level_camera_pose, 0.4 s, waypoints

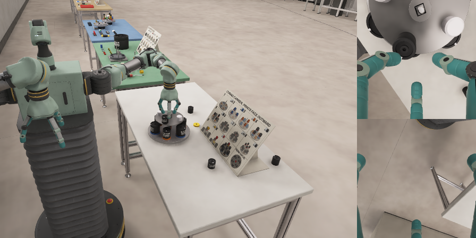R -431 544 755, 0 100 0, 93 0 37, 142, tips 0 -82 147, 71 41 147, -71 41 147. L -16 691 1204, 1 100 0, 85 -1 53, 51, tips 0 33 146, 29 -16 146, -29 -16 146. Base. Camera 866, 3 52 86, 100 -5 0
R392636439500600500593500537142t500500500i500500500m500500500 L496673551501600500585499553051t500500500i500500500m500500500 B500500500

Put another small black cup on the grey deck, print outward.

R393636439500600500593500537142 L524685524500600499591500541051
